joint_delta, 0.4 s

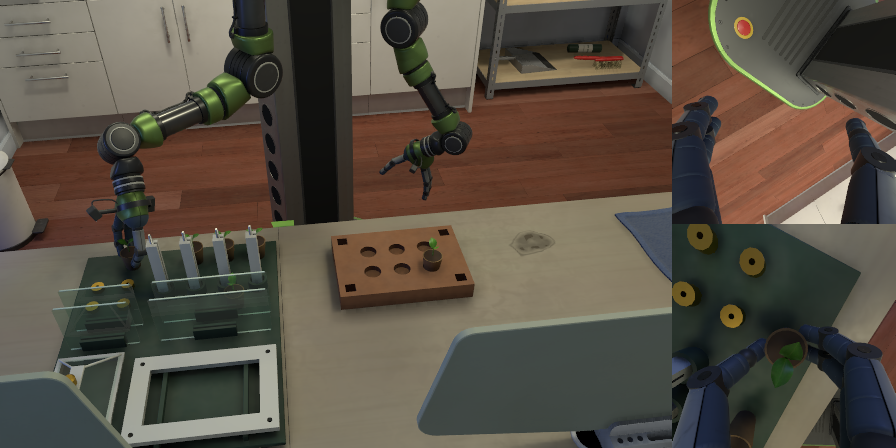R joints 79 -4 93 40 -74 85, 226 -620 791, 2 -25 -97, -100 -9 0, 29, tips 0 -23 145, 12 23 146, -12 24 146. L joints 34 -10 45 0 -95 0, 78 217 561, -28 -19 -94, -77 -53 34, 126, tips 0 75 145, 12 -74 147, -12 -74 147. Torso joints 682. Base. Camera 1281 -737 1640, -67 39 -63, 53 85 -3

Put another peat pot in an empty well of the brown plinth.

R500499511498493506485t500507498i500493498m500494499 B500500500
